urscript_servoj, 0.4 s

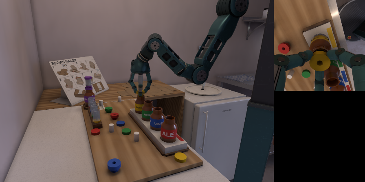R joints -55 20 112 -27 -100 -148, 362 312 1065, 0 0 -100, -99 -17 0, 32, tips 0 -23 152, 21 12 151, -22 13 152. Torso joints 821. Base. Camera -162 963 1314, 62 -73 -28, -77 -64 0
servoj([-0.9541, 0.3488, 1.9532, -0.4772, -1.7448, -2.5786])
rq_move(200)
set_thumb([0.000, -0.023, 0.152])
set_index([0.021, 0.012, 0.151])
set_middle([-0.022, 0.013, 0.152])
set_torso([0.821])
set_base([0.000, 0.000, 0.0000])

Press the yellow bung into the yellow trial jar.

servoj([-0.9540, 0.3302, 1.9358, -0.4744, -1.7128, -2.5615])
rq_move(226)
set_thumb([0.000, 0.001, 0.141])
set_index([-0.005, -0.002, 0.136])
set_middle([0.006, -0.004, 0.135])
set_base([0.000, 0.000, 0.0001])
